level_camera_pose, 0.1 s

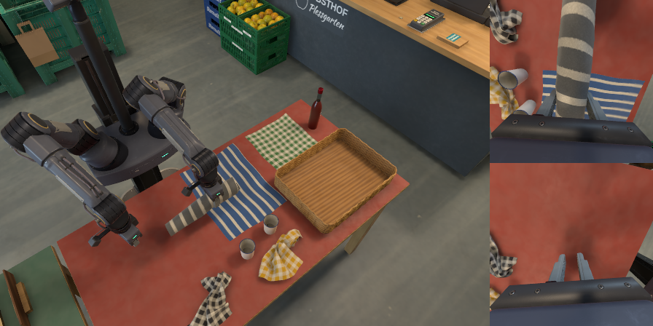R -396 1044 444, 0 100 0, -80 0 60, 22. L -133 1038 603, 0 100 0, -61 0 79, 53. Base. Camera 1216, -1 80 59, 100 1 0
R401761361500600500420500560022 L467760401500600500439500579053 B500500500

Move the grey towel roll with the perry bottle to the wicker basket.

L467759401500600500439500579043 B500503501
